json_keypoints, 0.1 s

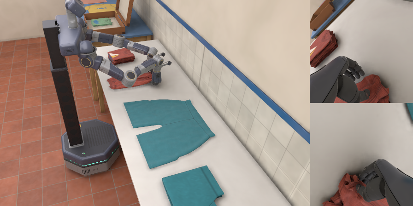R 599 -106 26, 0 74 -67, 0 -67 -74, 0, tips 16 42 122, 21 58 125, 4 57 124, -12 54 122, -27 55 110. L 600 32 28, 0 -12 -99, 0 -99 12, 36, tips 15 -21 124, 21 -72 125, 4 -72 125, -13 -72 122, -28 -74 109. Base. Camera -24 -1840 1226, 26 74 -62, 95 -33 1
{"right": {"points": [599.0, -194.9, 105.8, 599.1, -98.8, 33.2, 599.2, -112.4, 18.0], "thumb": [16.3, 42.0, 122.1], "index": [21.3, 57.5, 124.7], "middle": [4.0, 57.3, 124.3], "ring": [-12.4, 54.0, 122.0], "little": [-27.3, 55.2, 109.6]}, "left": {"points": [600.0, 46.6, 147.6, 599.4, 4.7, 31.8, 599.6, 59.8, 25.2], "thumb": [14.8, -21.5, 124.1], "index": [20.7, -71.9, 125.1], "middle": [3.8, -72.1, 125.0], "ring": [-12.9, -72.0, 121.7], "little": [-27.8, -74.5, 109.2]}, "base": [0.0, 0.0, 0.000]}

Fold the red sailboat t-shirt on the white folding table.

{"right": {"points": [599.0, -194.8, 105.8, 599.1, -98.8, 33.1, 599.2, -112.2, 18.2], "thumb": [17.0, 51.4, 118.5], "index": [20.7, 49.8, 121.8], "middle": [4.1, 54.5, 123.2], "ring": [-12.4, 54.4, 121.8], "little": [-27.2, 55.1, 109.6]}, "left": {"points": [598.8, 41.8, 137.1, 599.2, 2.8, 20.2, 599.4, 58.3, 15.0], "thumb": [14.6, -21.3, 124.1], "index": [20.6, -71.4, 125.1], "middle": [3.9, -71.5, 125.0], "ring": [-12.9, -72.1, 121.7], "little": [-27.7, -74.1, 109.2]}, "base": [0.2, -0.2, 0.000]}
